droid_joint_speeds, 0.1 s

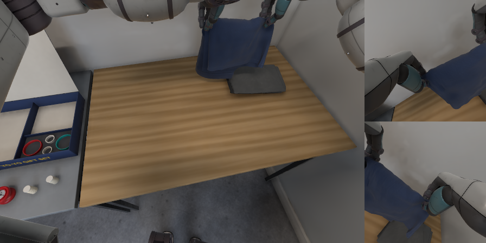R joints 83 42 -45 98 53 -68 19, 859 -183 323, 20 8 -98, 90 37 21, 2, tips 23 50 151, 29 73 154, 7 72 153. L joints 112 30 -88 107 39 -96 92, 790 30 325, 22 8 -97, -92 -30 -24, 0, tips 22 -54 151, 28 -74 154, 6 -69 153. Torso joints 479. Base. Head 10 58. Camera 184 12 646, 52 9 -85, 17 -98 0

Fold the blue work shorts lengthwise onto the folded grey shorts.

[0.09, -0.10, 0.04, -0.50, 0.15, 0.24, -0.38, 1.00, 0.000, 0.000, 0.000, 0.000, 0.000, 0.000, 0.000, 0.000, 0.000, 0.02, -0.26, -0.04, -0.53, -0.09, 0.25, -0.16, 1.00, 0.000, 0.000, 0.000, 0.000, 0.000, 0.000, 0.000, 0.000, 0.000, -0.002, 0.000, 0.000, 0.00, 0.00, 0.00]
